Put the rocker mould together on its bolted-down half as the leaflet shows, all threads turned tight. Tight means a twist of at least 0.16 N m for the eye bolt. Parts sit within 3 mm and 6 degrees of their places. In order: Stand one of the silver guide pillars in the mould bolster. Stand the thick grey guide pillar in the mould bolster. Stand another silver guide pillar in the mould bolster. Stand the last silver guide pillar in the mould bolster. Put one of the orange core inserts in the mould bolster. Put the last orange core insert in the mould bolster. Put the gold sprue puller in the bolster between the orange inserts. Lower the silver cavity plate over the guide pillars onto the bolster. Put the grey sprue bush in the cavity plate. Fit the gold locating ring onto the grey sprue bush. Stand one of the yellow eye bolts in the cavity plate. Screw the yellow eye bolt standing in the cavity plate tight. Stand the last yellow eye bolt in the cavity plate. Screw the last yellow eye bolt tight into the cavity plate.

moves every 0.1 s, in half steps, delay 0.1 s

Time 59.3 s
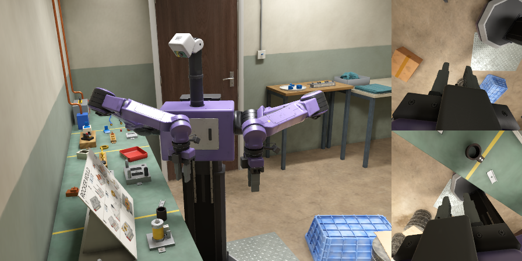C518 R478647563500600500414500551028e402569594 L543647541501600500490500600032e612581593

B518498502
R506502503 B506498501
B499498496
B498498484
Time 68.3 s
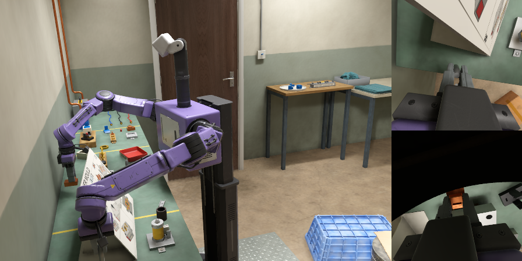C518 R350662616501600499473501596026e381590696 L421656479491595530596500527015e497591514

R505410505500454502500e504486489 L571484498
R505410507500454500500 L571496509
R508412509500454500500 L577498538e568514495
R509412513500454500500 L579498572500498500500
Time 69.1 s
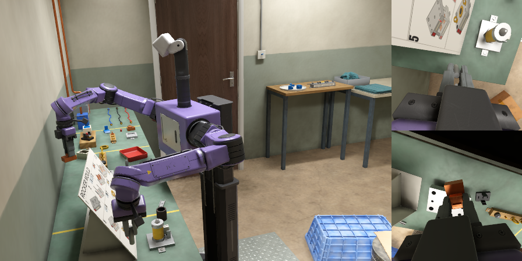C518 R351632619500600500427500568026e384581699 L442653493491595529596501529015e528599514

R514416522500456500500e504488487 L514500540
R517416523500456500500 L510502520
R519418527500456500500
R523418532500454500500 L507500505
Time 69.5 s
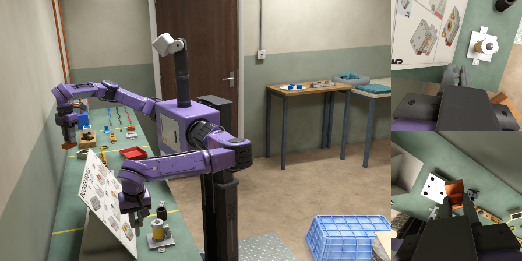C518 R353620622500600500413500550026e386579701 L443653500491595529596500528015e531600514

R526424540500454502500
R530430547500454500500
R535442556500454500500e506498521
R539454564500456500500
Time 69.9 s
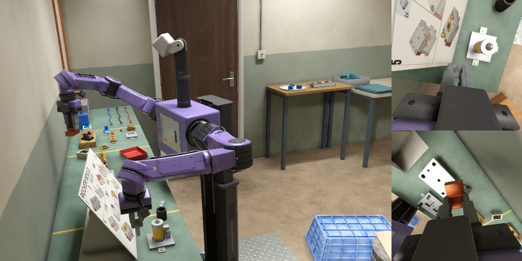C518 R357606628500600500402500521026e389574707 L443653500491595530596500528015e531600514

R539470564500460500500
R536484560500464500500
R536494558500466500500
R536498558500466500500
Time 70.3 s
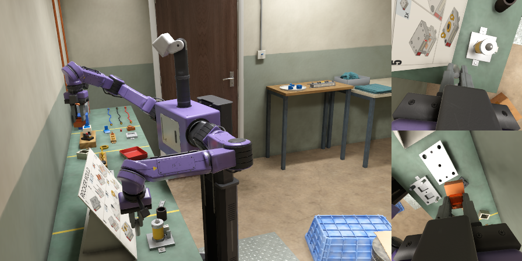C518 R362601637500600500400500500026e391575714 L443653500491595530596500528015e531600514

R533500553500472500500
R528498541500480500500
R519498527500488500500
hold
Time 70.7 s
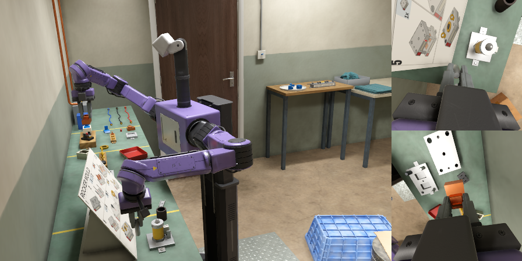C518 R367601646500600500401500483026e393578722 L443653500491595530596500528015e531600514

hold
hold
hold
hold
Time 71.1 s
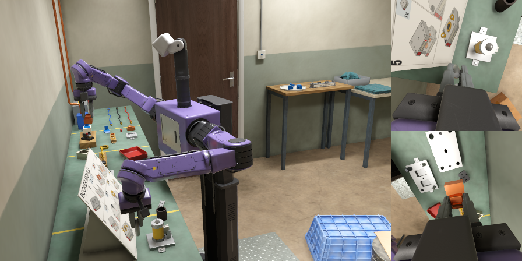C518 R367601647500600500402500480026e394578724 L443653500491595530596500528015e531600514

R507498503 L511498502
L513498502
R506496501
R506496501
hold
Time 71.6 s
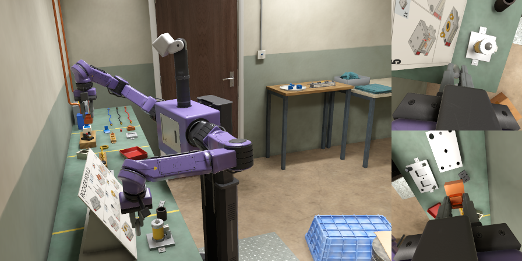C518 R368601647500600500402500481026e394578724 L444653500491595530596500528015e531601514

L507500503
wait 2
B499500504
B498500511
B497500520
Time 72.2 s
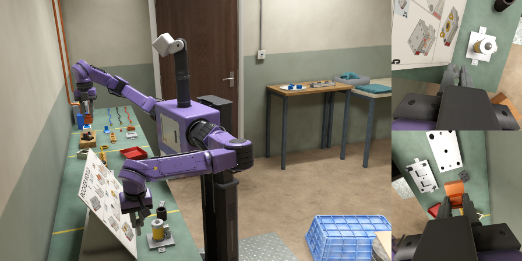C518 R368601647500600500402500480026e393578723 L445653500491595530596500529015e533601515

R508496501500500500500 B495500529
B493500537
R504496499 L508500501 B492500545
R502500500 L508500503 B492500553
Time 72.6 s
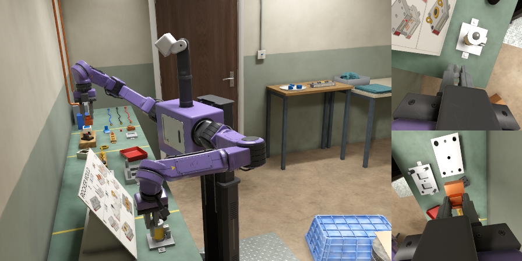C518 R371601636500600500404500471026e388578713 L461653497488595529593500538015e549601521

B490499559
B488499566
B486499572
B486499576
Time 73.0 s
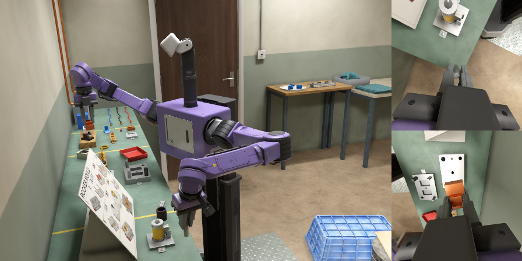C518 R378601616500600500411500454026e381578693 L491653496483595526584500554015e575601536

R506494501 L508500503 B485499579
B486499581
L502500500 B486498584
B486499584
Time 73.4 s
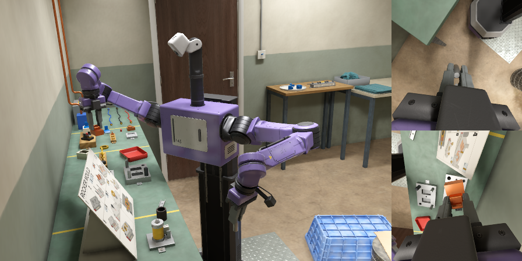C518 R394600593500600500424500435026e378578668 L532653503478595521569500572015e604601561

B485498584
B485498583
B485498583
B486499576
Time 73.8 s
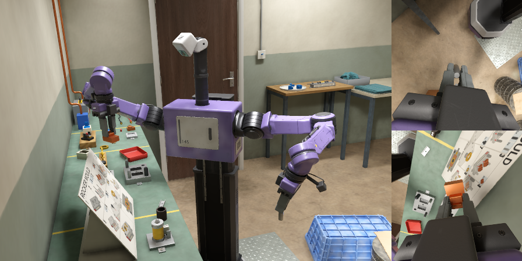C518 R416601572500600500443500418026e382578642 L573653520473595515549500587015e627601594

B487498574
B488499570
B489499565
L501502499 B490499560
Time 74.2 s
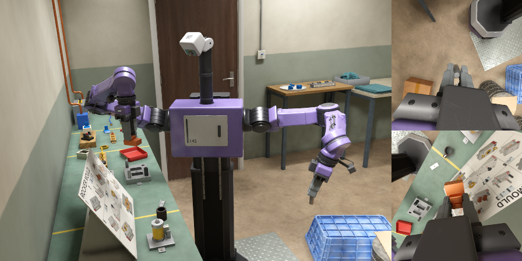C518 R434601562500600500460500408026e388578625 L598653540470595510532500595015e637600618

R517502492 B491499555
B493499545
L522516492 B494499538
B495499528
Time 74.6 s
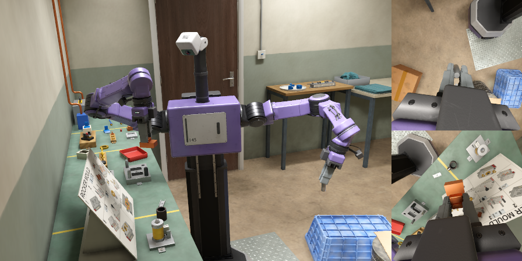C518 R453601555500600500476500403026e402576605 L619653562470595505514500599015e643600647

B497499519
L484488501 B498499511
R477500501 L483490497 B497499504
B489499500
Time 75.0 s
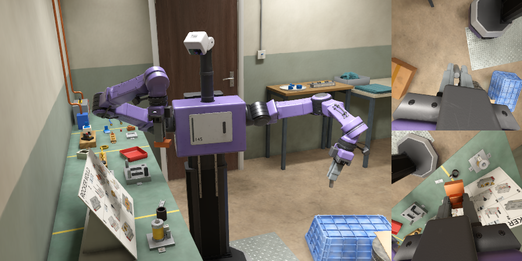C518 R459601554500600500481500402026e403576603 L624652570469595503509500600015e644599652

R509498499 B475499499
B461499498
B449499495
B441500494
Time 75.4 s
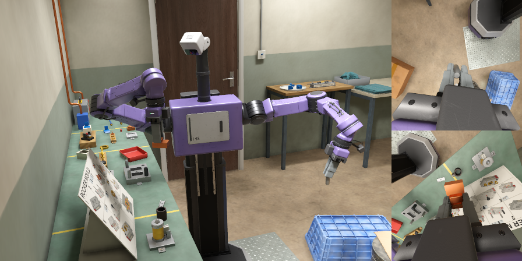C518 R459601563500600501482501402026e402576616 L624653581469595503508499600015e642599668

R503494508 B439500493
B441500494
B447500496
B457500495
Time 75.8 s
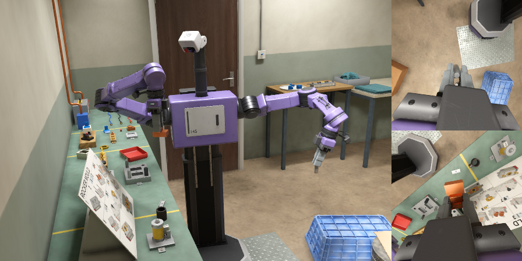C518 R456601590500600500482500402026e399576641 L620653607469595503509500600015e639599693

B470500495
B485500496
B497500493
B502500490
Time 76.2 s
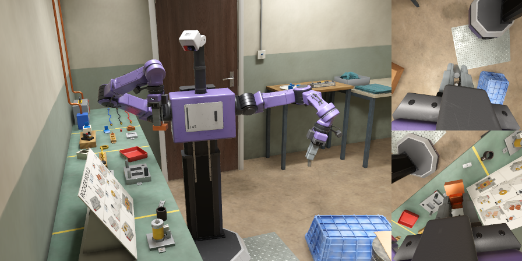C518 R453600604500600499481499402026e396576651 L618652619469595502510501600015e638599699

B502500484
B501500475
L501496509 B500500465
R497494510 L498498504 B499500456
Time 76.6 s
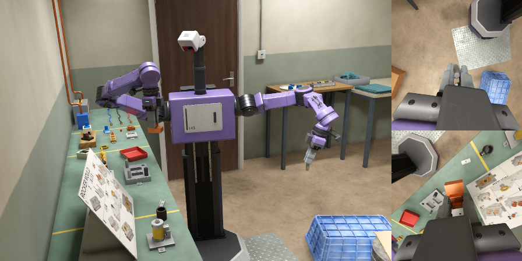C518 R447601604500600500475500403026e392576658 L612653609469595505516500599015e636599689

B499500449
B500500441
L503500503 B501500435
B500500432
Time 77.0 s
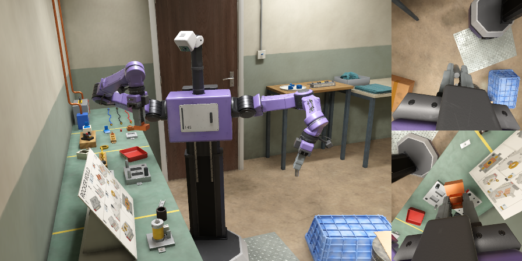C518 R430601614500600500460500408026e383576678 L594653593470595510531500595015e629599667

R494500503 L494498500 B500500426
B501500420
B500500419
L504496508 B499500417
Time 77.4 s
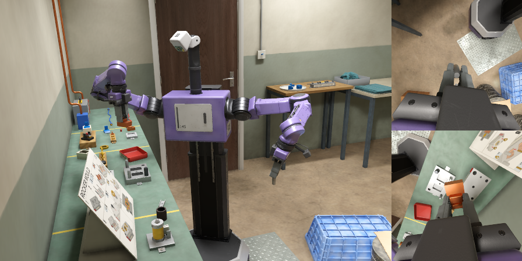C518 R408601632500600501441501419026e377577707 L563654575474595516551499586015e614599640

R492496518498502499500 B499500415
B498500415
B500500413
B499500416
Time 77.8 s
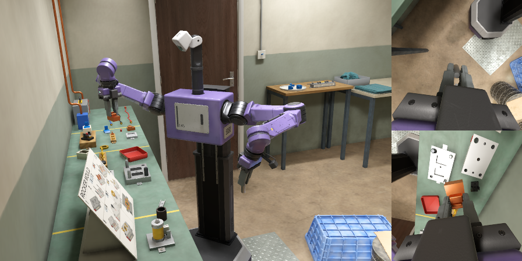C518 R389601659501600500422501437026e377578743 L525653565478595522571500571015e592600616

B499500421
B500499424
B500499428
R494504503 B499499435
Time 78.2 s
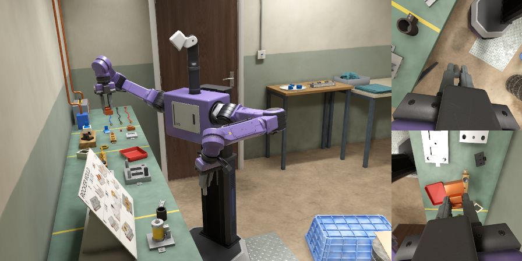C518 R381600686500600500410500456026e386578770 L491653564483595526585500553015e568600599

B499499441
L508500502 B500499447
B500499454
L514500503 B500499463
